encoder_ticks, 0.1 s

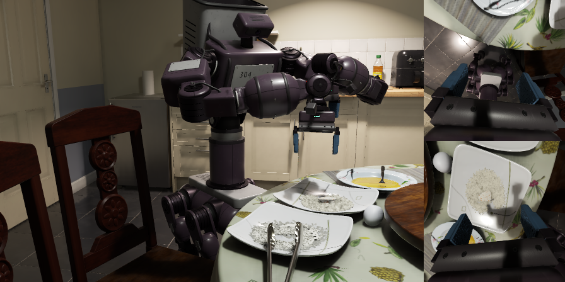R joints 78 49 -51 95 -126 102 -81, 726 -188 149, 22 -23 -95, -71 -71 1, 94. L joints 82 40 -50 118 78 -110 88, 546 41 207, 0 0 -100, 0 -100 0, 94. Torso joints 157. Camera 1475 -1012 391, -82 53 -19, 54 84 -2
2941,2603,1472,3130,618,3209,1127,94,2982,2507,1485,3388,2935,801,3045,94,157

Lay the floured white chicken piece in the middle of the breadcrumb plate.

done
